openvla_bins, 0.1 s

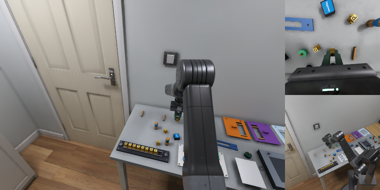R 233 153 939, 1 83 56, -98 -11 17, 14. Base. Camera 1506, 0 -82 -57

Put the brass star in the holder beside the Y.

125 120 114 129 141 137 1 128 128 128
